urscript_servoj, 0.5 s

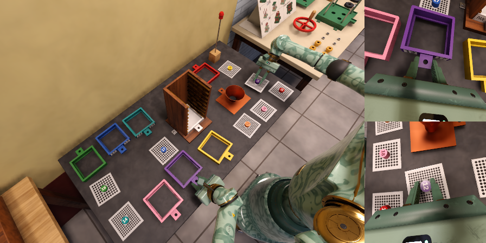R joints 63 40 -47 51 128 -108 -63, 571 -328 39, -7 57 -82, 99 12 0, 26. L joints 69 78 -102 133 27 -65 106, 427 325 33, 63 1 -77, 2 -100 0, 31. Torso joints 268. Base. Camera 351 477 895, 34 -32 -88, -70 -72 -1
servoj([1.1079, 0.7004, -0.8130, 0.8825, 2.2271, -1.8913, -1.0927]) # right
rq_move(194) # right
servoj([1.2053, 1.3559, -1.7827, 2.3172, 0.4649, -1.1379, 1.8495]) # left
rq_move(183) # left
set_torso([0.268])
set_base([0.000, 0.000, 0.0000])

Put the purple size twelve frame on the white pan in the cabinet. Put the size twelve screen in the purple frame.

servoj([1.1199, 0.7499, -0.8390, 1.2780, 2.2489, -1.8118, -0.7444]) # right
rq_move(225) # right
servoj([1.2663, 1.1106, -1.7707, 2.4291, 0.6471, -1.5473, 2.0594]) # left
rq_move(218) # left
set_base([0.000, 0.000, -0.0003])
